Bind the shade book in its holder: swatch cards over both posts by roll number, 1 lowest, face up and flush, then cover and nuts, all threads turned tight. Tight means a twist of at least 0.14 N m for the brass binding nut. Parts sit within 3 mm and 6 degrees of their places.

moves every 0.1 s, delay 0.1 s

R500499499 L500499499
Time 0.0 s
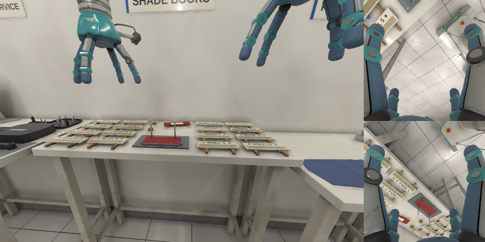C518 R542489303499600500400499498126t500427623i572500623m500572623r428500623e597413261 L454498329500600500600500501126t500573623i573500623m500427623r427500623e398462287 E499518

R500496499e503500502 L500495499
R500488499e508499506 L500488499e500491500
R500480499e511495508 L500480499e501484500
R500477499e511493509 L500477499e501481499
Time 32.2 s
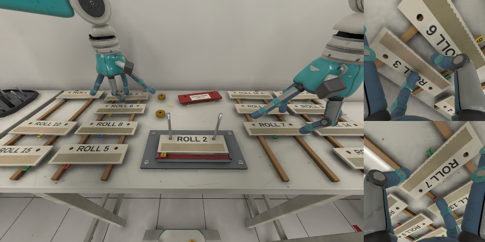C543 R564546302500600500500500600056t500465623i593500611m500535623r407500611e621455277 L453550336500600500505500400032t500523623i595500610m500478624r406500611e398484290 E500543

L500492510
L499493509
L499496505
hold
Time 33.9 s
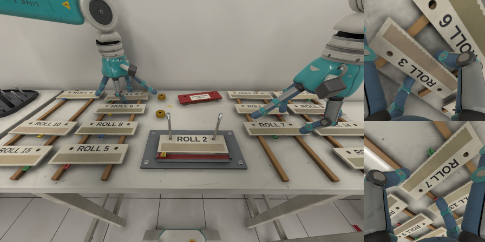C543 R564546302500600500500500600056t500465623i593500611m500535623r407500611e621455277 L453554340500600500504500400043t500528623i595500610m500471624r406500611e402486291 E500543

L502483498i495500504r504500503
L509475489t500494498i496500503r504500503
L518470480i496500503r504500503
L526472472i496500503r505500503
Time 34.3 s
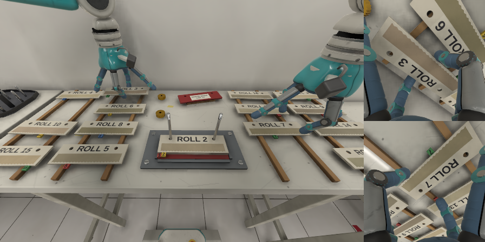C543 R564546302500600500500500600056t500465623i593500611m500535623r407500611e621455277 L456546337500600500504500400042t500528623i589500614m500472623r411500614e401483291 E500543

L531476467
L533477465500501499500
L533477465m500509497r504500502
L533478465499501500500r505500503
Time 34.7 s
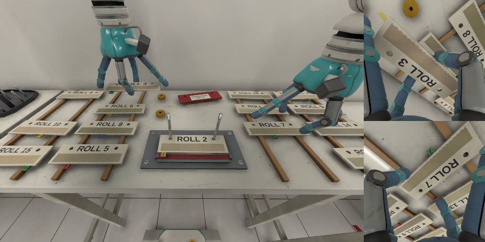C543 R564546302500600500500500600056t500465623i593500611m500535623r407500611e621455277 L469536323500600501503501400042t500527623i586500617m500472623r416500617e402478293 E500543

L533478464499502500500
L534481464
L534485464500501500500e525501506
L535491462500501500500e530503506
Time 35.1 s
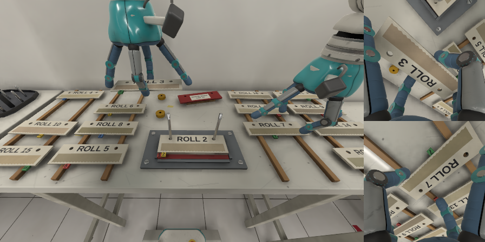C543 R564546302500600500500500600056t500465623i593500611m500535623r407500611e621455277 L484528308500600500501500400042t500527623i586500617m500472623r420500620e410475296 E500543

L535496462
L535499462499501500500
L534500464499502500500
L530502468
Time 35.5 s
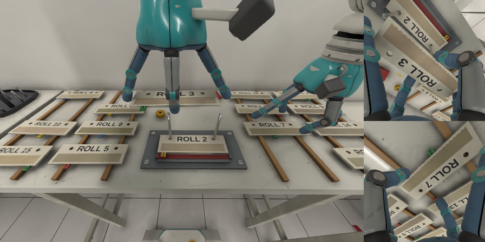C543 R564546302500600500500500600056t500465623i593500611m500535623r407500611e621455277 L499527291500600500500500400042t500527623i586500617m500472623r420500620e424477298 E500543

L524503474500501499500
L515506482
L508507490
L504504495500500500500
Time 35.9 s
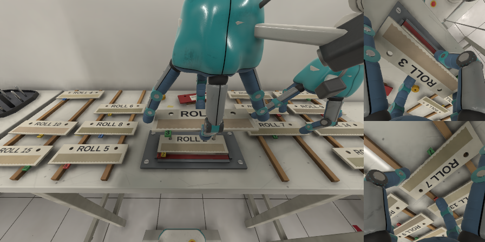C543 R564546302500600500500500600056t500465623i593500611m500535623r407500611e621455277 L507529282500600500498500400042t500527623i586500617m500472623r420500620e436478297 E500543

hold
hold
hold
L497499505
L495500511500500501500
